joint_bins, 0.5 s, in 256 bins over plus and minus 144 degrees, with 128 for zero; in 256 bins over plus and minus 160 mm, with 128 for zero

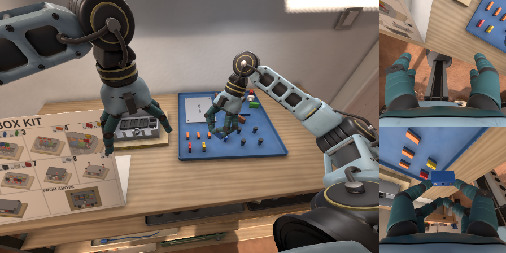R joints 40 63 -27 101 -81 103 16, 433 -295 133, -11 42 -90, -97 -25 0, 36, tips 19 -25 130, 19 27 131, -19 5 125, -19 -5 125. L joints 114 6 -89 83 -67 97 -11, 409 -53 266, 0 0 -100, 0 -100 0, 112, tips 19 66 131, 19 -66 131, -19 -66 131, -19 66 131. Torso joints 691. Base. Head -27 45. Camera 126 -39 543, 63 -32 -71, -46 -89 0

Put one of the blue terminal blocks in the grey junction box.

128 129 127 128 129 128 128 50 128 128 128 128 128 128 128 128 128 128 128 128 128 128 128 128 128 128 128 255 128 128 128 128 128 128 128 128 128 128 128 128 128 128 128 128 128 128
